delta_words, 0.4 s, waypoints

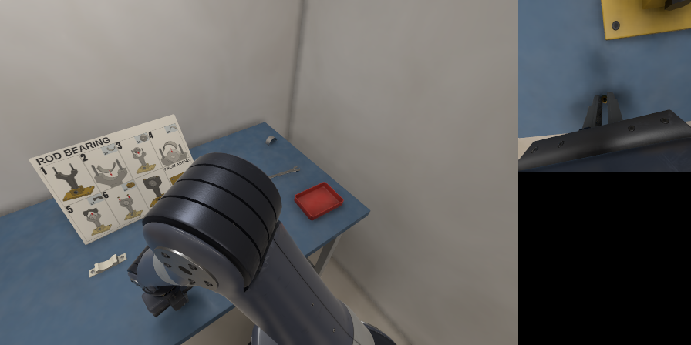R -208 678 185, 1 100 0, 74 -1 68, 12. Base. Head 2 45. Camera 692, 0 71 70, 100 0 0

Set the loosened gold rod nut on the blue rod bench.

R right 0 tipaway 0 open 10 B500500500
